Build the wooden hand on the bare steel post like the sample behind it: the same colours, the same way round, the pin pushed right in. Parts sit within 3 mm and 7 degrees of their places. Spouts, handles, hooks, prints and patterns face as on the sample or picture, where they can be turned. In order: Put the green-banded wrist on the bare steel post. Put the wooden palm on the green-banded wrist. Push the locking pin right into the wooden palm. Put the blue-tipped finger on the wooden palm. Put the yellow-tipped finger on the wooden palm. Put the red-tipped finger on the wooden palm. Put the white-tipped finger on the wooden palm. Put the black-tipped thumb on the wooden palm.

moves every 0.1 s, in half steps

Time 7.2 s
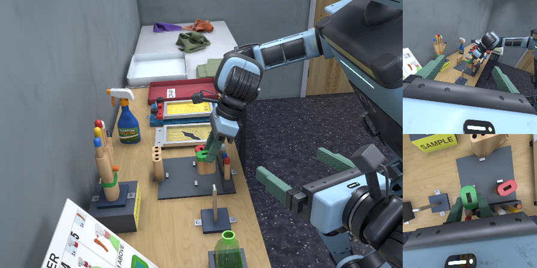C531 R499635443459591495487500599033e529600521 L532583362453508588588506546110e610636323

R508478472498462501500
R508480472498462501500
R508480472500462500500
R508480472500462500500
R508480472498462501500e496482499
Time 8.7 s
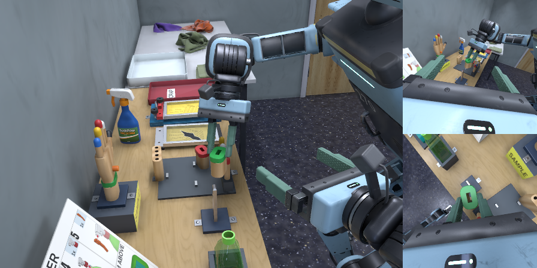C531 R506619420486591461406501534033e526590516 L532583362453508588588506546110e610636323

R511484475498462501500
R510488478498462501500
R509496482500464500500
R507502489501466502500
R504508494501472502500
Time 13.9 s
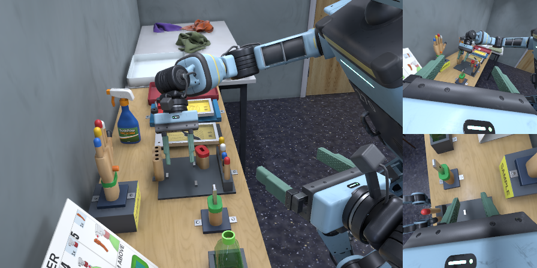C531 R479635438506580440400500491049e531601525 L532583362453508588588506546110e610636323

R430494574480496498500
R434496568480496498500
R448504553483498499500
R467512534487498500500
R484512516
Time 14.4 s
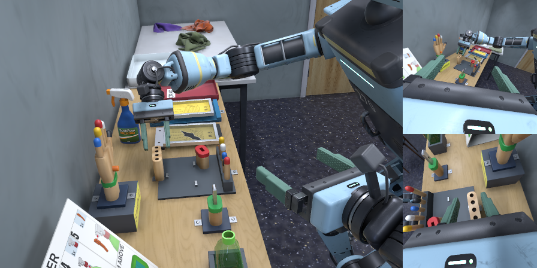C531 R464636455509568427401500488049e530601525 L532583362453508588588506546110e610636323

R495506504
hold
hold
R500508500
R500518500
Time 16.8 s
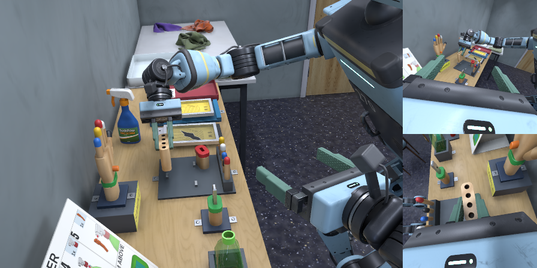C531 R473630444508568427401500489025e531602527 L532583362453508588588506546110e610636323

R565462424
R567466423500502500500
R565466424500502500500
R565464424
R565464424498502501500
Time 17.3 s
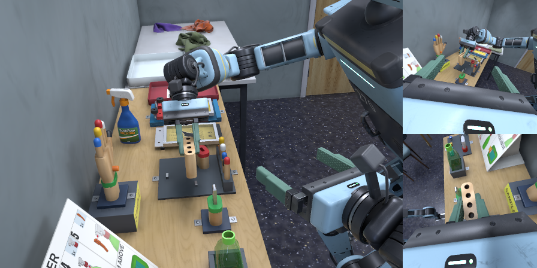C531 R490620423506568427400500491025e531602525 L532583362453508588588506546110e610636323

R563468424
R558476432499502498500
R544490449499502498500
R529504467500502500500
R514506485
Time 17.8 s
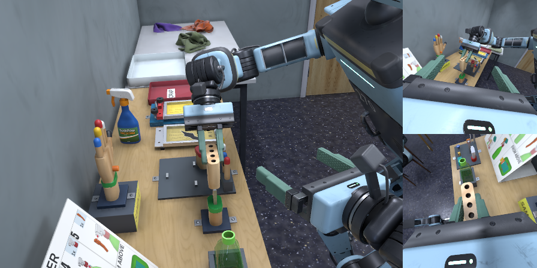C531 R502617408505568426400500493025e529601517 L532583362453508588588506546110e610636323

R504504494
hold
hold
hold
R501504502
R501510502
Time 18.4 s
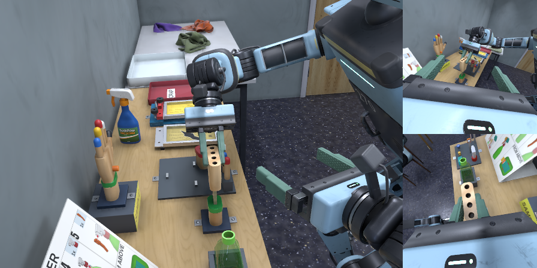C531 R503618408505568426400500493025e529602517 L532583362453508588588506546110e610636323

R500516500
R500520500
R500526500
R500536500
R500540500
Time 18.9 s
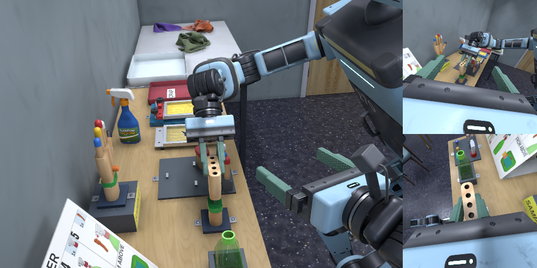C531 R502626408505568426400500493025e530605517 L532583362453508588588506546110e610636323

R500538500
R500530500
R502520499
R500508500
hold
hold
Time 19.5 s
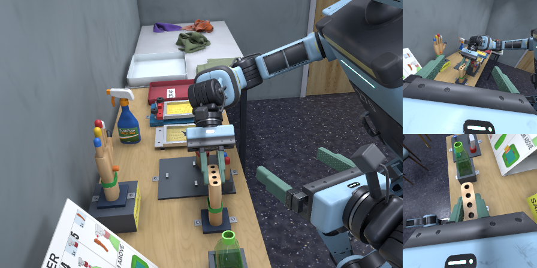C531 R503631408505568426400500493025e532608517 L532583362453508588588506546110e610636323

R500504500500500500524
R500502500
R500498500
hold
hold
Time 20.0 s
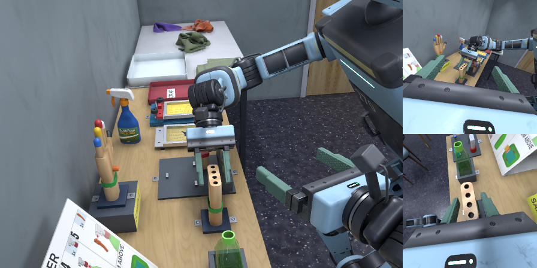C531 R503631408505568426400500493049e532609517 L532583362453508588588506546110e610636323

hold
R500488506
R499476515
R499460534
R501452552500498500483
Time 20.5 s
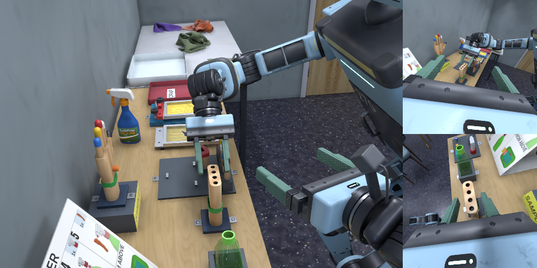C531 R502624413505567426400499493046e531606521 L532583362453508588588506546110e610636323

R502456575500496500500
R506472593502492499500
R506488601502490499500
R509502602500490500500e531496580
R509516602499490498500e538500578
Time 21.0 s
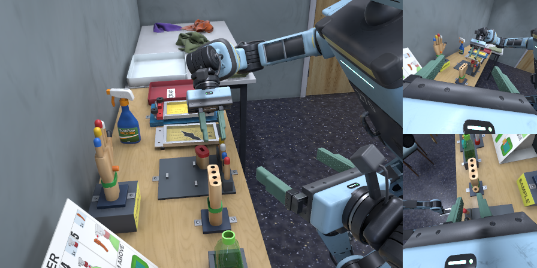C531 R504620440510568427401499486032e537603541 L532584362453508588588506546110e610636323

R509522602501490497500
R510526600502488499500
R511530597502488499500
R511534597502490499500
R510540594500490500500
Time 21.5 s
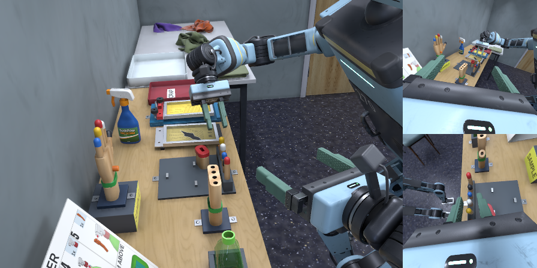C531 R507628467517569429403500476032e550604559 L532583362453508588588506546110e610636323

R508554582500488500500
R506564563502488499500
R506560536502490499500
R503548514
R501528502
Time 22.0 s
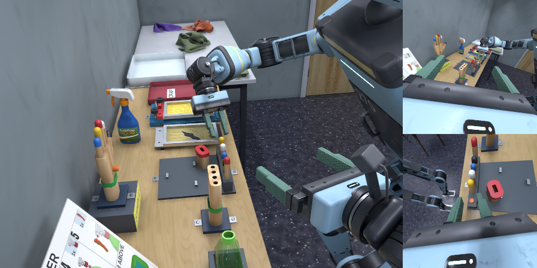C531 R509643479523569431405500468032e557608564 L532583362453508588588506546110e610636323

R500510500502498499500
hold
hold
hold
R501506497
R502516493
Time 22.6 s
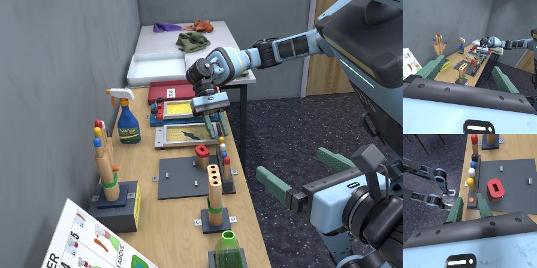C531 R509643479524569432405501468032e557608563 L532583362453508588588506546110e610636323

R503526491
R503532489
R503528491
R502518493
R501508497
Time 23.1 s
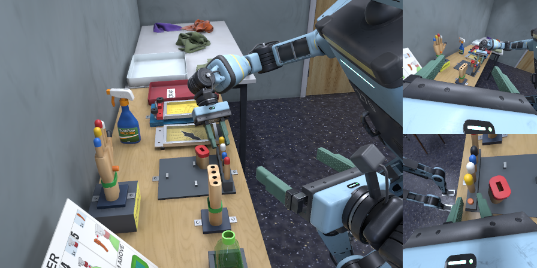C531 R510650476524569432405501467032e557611562 L532583362453508588588506546110e610636323

hold
R500500500
R500500500501500502468
hold
hold
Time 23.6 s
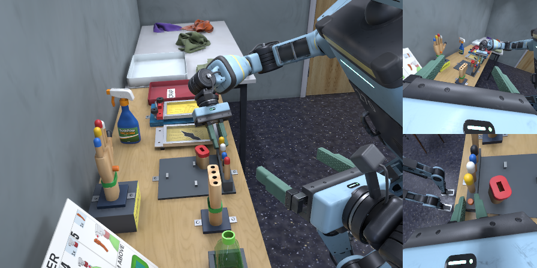C531 R510651476524569432405500467013e558611562 L532583362453508588588506546110e610636323

hold
hold
hold
R498486501
R498472501e494484506
R500454500
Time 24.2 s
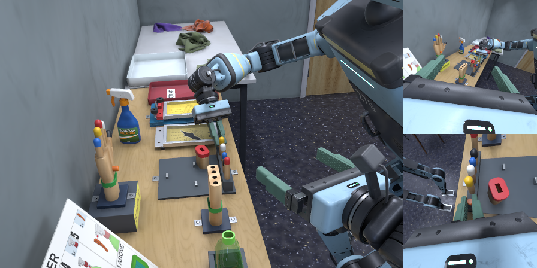C531 R510648476523570432405500468011e557610562 L532583362453508588588506546110e610636323

R504444499
R511456496502496506500
R521478493504492513500
R532494487509488520500
R543502484512486523500
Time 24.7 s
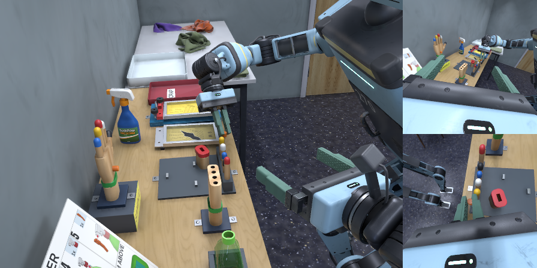C531 R514639474520574436408493462011e557606565 L532583362453508588588506546110e610636322

R546506480513484527500
R544506479514484529500
R538504475514484529500
R530504469514484529500
R522506463514482529500
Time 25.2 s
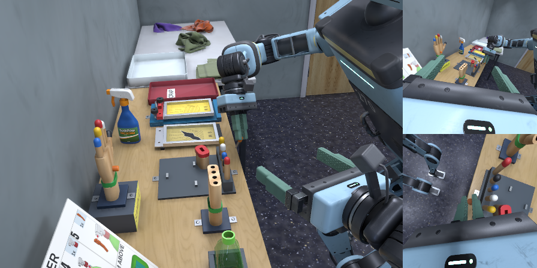C531 R525640468507586449419475447011e555605564 L532583362453508588588506546110e610636322

R515504457514482531500
R510504453514484531500
R505504450512484530500
R499504448512484530500
R499504448514484529500
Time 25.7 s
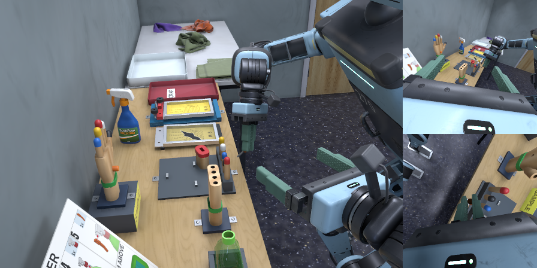C531 R527641454489591460438462431011e545608551 L532583362453508588588506546110e610636322

R501504447514484531500e458498432
R501504447514484531500
R499502448514484529500
R499502446514484529500
R501502445514484531500
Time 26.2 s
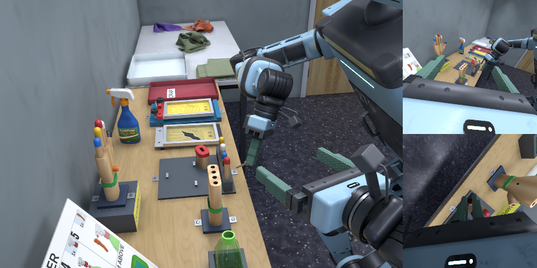C531 R527642439468590470462459417011e535607531 L532583362453508588588506546110e610636323

R501502447514484531500
R501502447514484529500
R499500446514484529500
R494500449514482529500
R487500456514482529500e485468442
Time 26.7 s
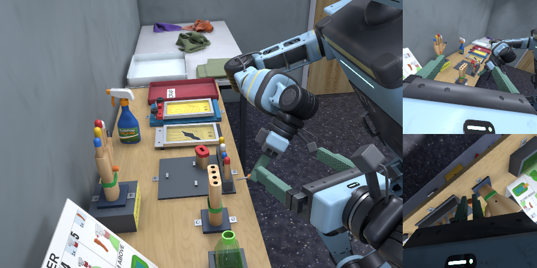C531 R526642425447581476487464408011e529605511 L532583362453508588588506546110e610636323

R480500465512484530500e482452453
R473498475511486528500e488456464
R472498486509488522500
R477498493507492515500
R487498498504496507500
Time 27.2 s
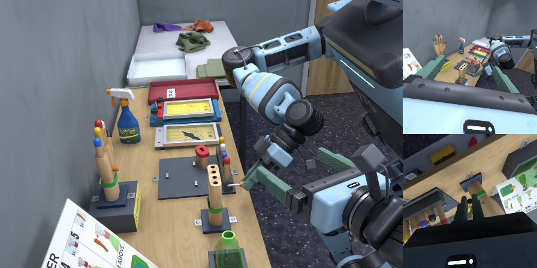C531 R520642419433570476506473404011e526596502 L532583362453508588588506546110e610636323

R494498500
hold
hold
hold
R499500490
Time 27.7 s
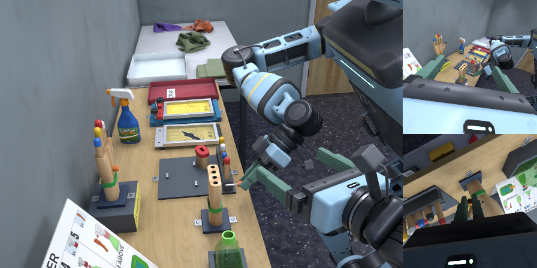C531 R519642418432570476507474404011e526595502 L532583362453508588588506546110e610636323

R498500480
R494500470
R492498465500498500500
R491498473
R489498485
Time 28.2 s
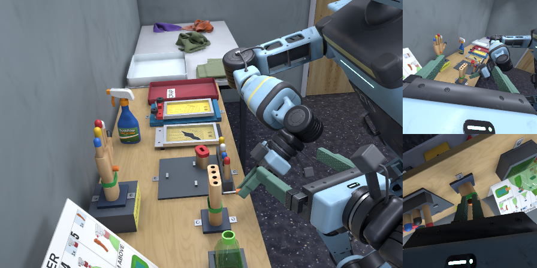C531 R517642411432570476507474404011e527595496 L532583362453508588588506546110e610636323

R485500494
R487500498
R485500499
R485500499
R487500500
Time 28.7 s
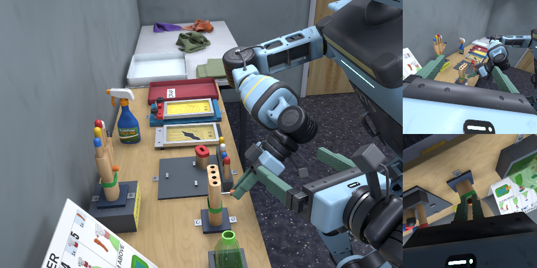C531 R514641410433570476507474404011e526594497 L532583362453508588588506546110e610636323

hold
hold
hold
R489500499
R480500498501500502500
R472502499
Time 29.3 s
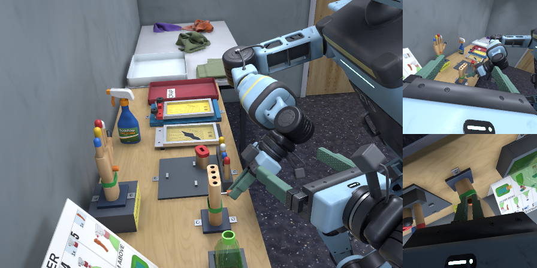C531 R511641410433570476507474404011e526594497 L532583362453508588588506546110e610636323

R468502498499502504500
R470500497
R474500498
R483500499
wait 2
R489500499
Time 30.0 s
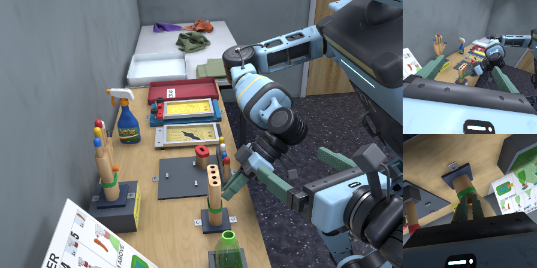C531 R508642410432569476507474404011e526593497 L532583362453508588588506546110e610636323

R494500500500500500500
R498500501
R503500501500500500500
R504500501
hold
hold
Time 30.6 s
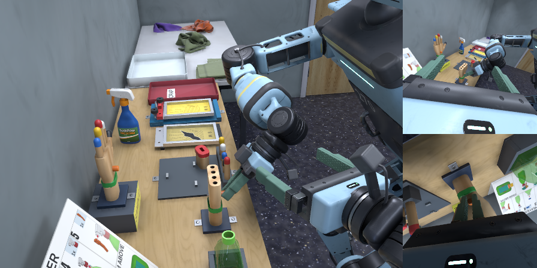C531 R508641410432570476507474404011e526593497 L532583362453508588588506546110e610636323

R496500499
R489500499501500502500
R487500500
R489500499499500503521
R494500500498500501500
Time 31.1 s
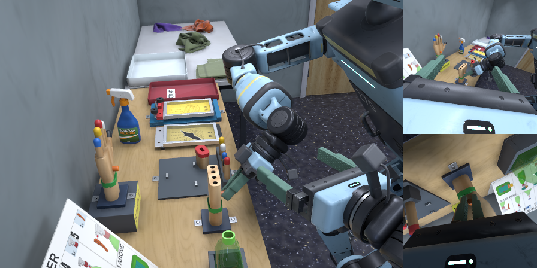C531 R507641410432569476507474404018e526593498 L532583362453508588588506546110e610636323

R500500500500500500500
hold
hold
hold
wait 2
R511496503
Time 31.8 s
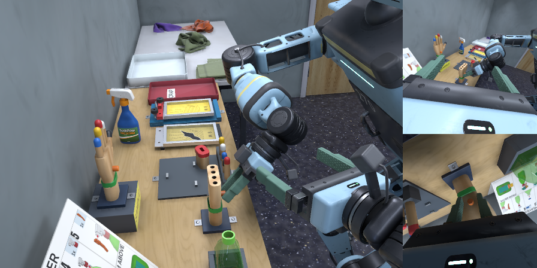C531 R508641410432570476507474404032e526593498 L532583362453508588588506546110e610636323

R525488506499500498500
R543476515499504496500
R557468525496508493503
R552470536493516485500e495480510
R535478543489522480500e494480521
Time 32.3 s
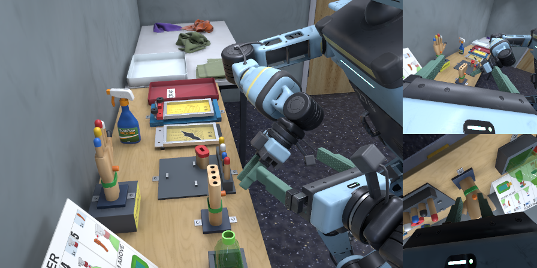C531 R519635415435573478499471404035e525591499 L532583362453508588588506546110e610636323

R518484542489524478500
R505490540488526477500
R495496537488526477500
R490500535488526477500
R489500535489526478500
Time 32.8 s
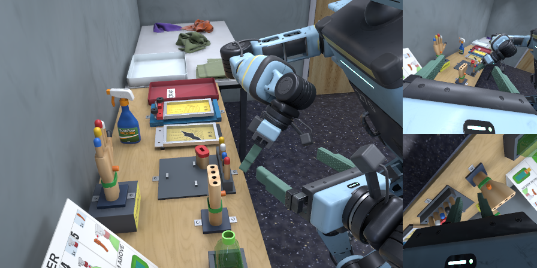C531 R521633426447583483470463412035e526593509 L532583362453508588588506546110e610636323

R489500535489524478500
R488500533488524477500
R486500534488526477500
R486500534489526478500
R488498533487526479500
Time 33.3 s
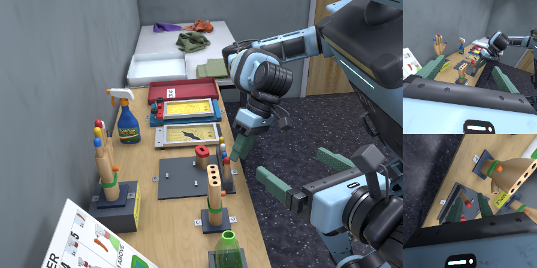C531 R517633436462591484442463428035e528597520 L532583362453508588588506546110e610636323

R488498533486526477500
R487498532488524477500
R487500532489524478500
R487500532489526478500
R488498533488526477500
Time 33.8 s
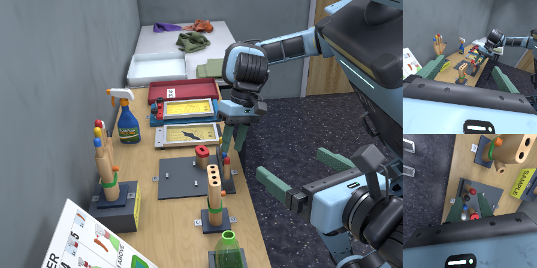C531 R514632445478595479419470449035e532600531 L532583362453508588588506546110e610636323

R487498532488524477500
R489500529487524479500
R490504527487524479500
R491508524489526478500
R493514517488526477500
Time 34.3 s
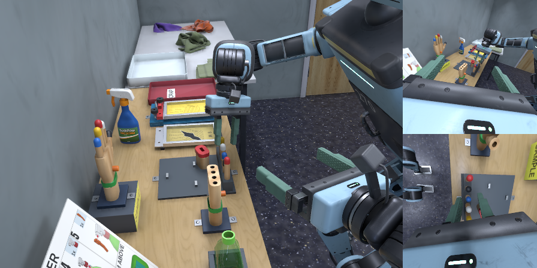C531 R511633453492595471405484473035e536603540 L532583362453508588588506546110e610636323

R497520509489524478500
R500524506489522480500
R501522502491518484500
R500516500494512489500
R502510499498506494500
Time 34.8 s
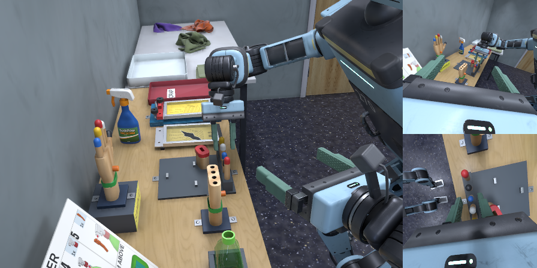C531 R511639455502593463400499492035e540608543 L532583362453508588588506546110e610636323

hold
hold
hold
R500508500
R500518500
R500530500
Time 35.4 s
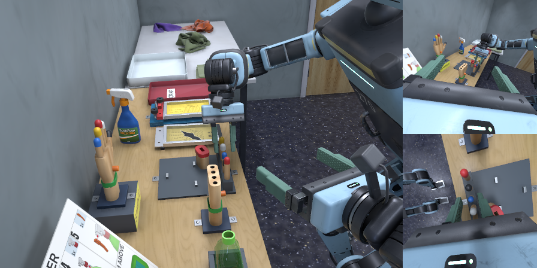C531 R511641454502593463400500493035e541609543 L532583362453508588588506546110e610636323

R500538500497500499500
R498534501
R498522501500500500475
R500512500
R502506499
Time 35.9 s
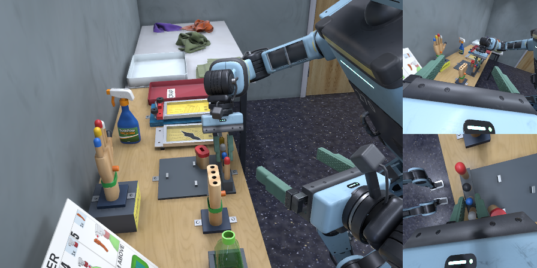C531 R511648454503593462400500493016e543612543 L532583362453508588588506546110e610636323

hold
R500502500
hold
R500502500500500500496
R500502500500500500505
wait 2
R500490500
R499474498
R498446494
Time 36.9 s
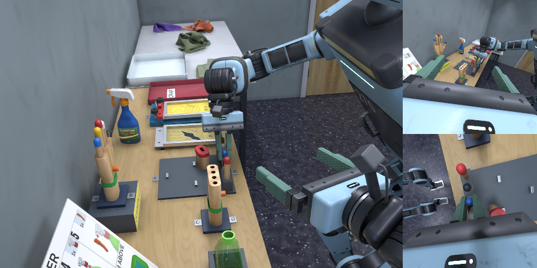C531 R511646454503592462400500493014e542611543 L532583362453508588588506546110e610636323

R498422488
R496414468
R492418444
R487428424
R488440413
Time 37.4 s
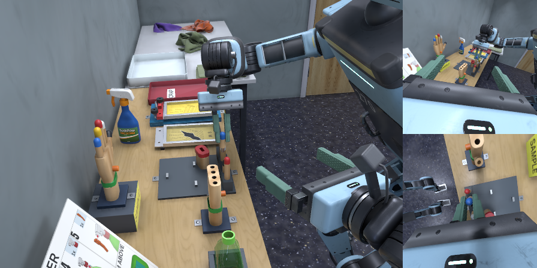C531 R509624443503592462400500493014e532602531 L532583362453508588588506546110e610636323

R488452407
R484460402
R484464400
R486468401
R488478405
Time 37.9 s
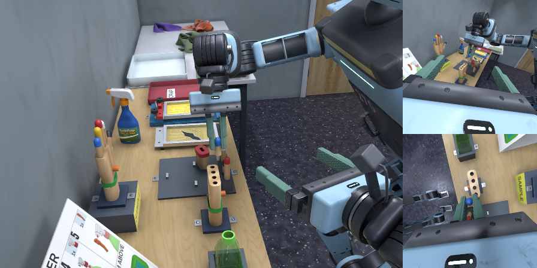C531 R505613416503593462400500493014e525592505 L532583362453508588588506546110e610636322

R488490413
R491510440
R494524468
R497520491
R497510499
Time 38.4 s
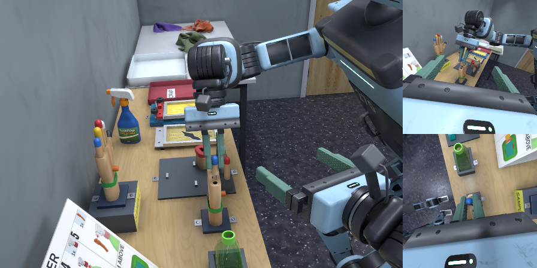C531 R503615402503593462400500493014e526590492 L532583362453508588588506546110e610636323

hold
hold
hold
R500506500
R500510500499500498500
R500514500
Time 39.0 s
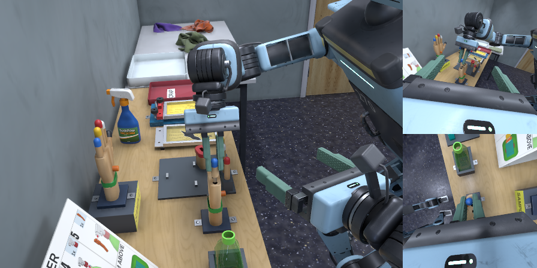C531 R503617402503592462400500493014e526591492 L532583362453508588588506546110e610636323

R500516500
R500524500
R500532500
R500534500503500501500
R500530500
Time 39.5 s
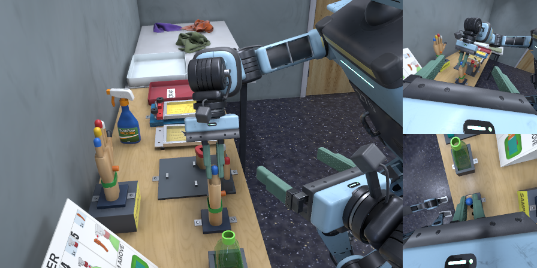C531 R503621402502592461400500493014e527593493 L532583362453508588588506546110e610636323

R500530500504500499500
hold
hold
R501520502
R501512502
R501502502501500497500
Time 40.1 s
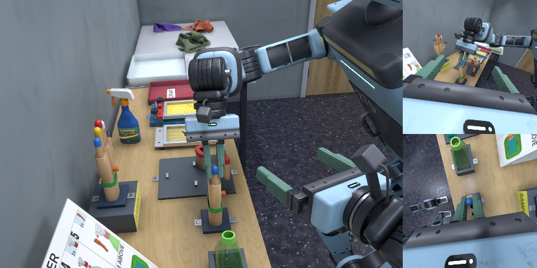C531 R503621402502592461400500493014e527593493 L532583362453508588588506546110e610636323

R501494502
R500492500
hold
hold
R500508500
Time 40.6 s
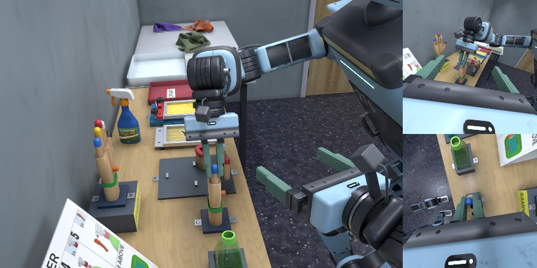C531 R503621402503593462400501493014e527593492 L532583362453508588588506546110e610636323

R502518499500500500500
R500516500
R500514500502500499520
R500508500
R500502500
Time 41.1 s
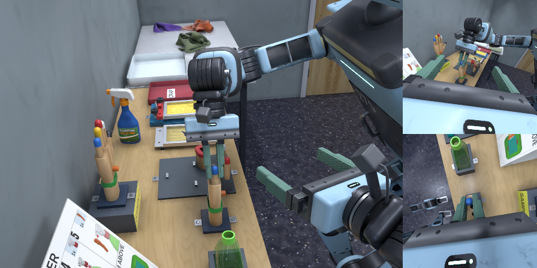C531 R503621402503592462400500493014e527593493 L532583362453508588588506546110e610636323

R500500500
hold
hold
hold
hold
hold
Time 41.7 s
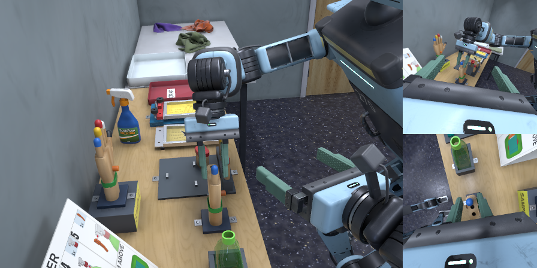C531 R503621402503592462400500493034e527593492 L532583362453508588588506546110e610636323

R499488504
R499478511498500501500
R501478529496500499500
R504488551491500499500
R506506574487500498500
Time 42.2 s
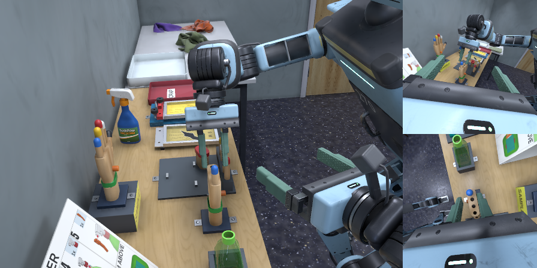C531 R503617408503591459400500493034e526593500 L532583362453508588588506546110e610636323

R509522590483500499500
R511530597482500497500
R512530599482500497500
R509530598482500497500
R509530598482500497500
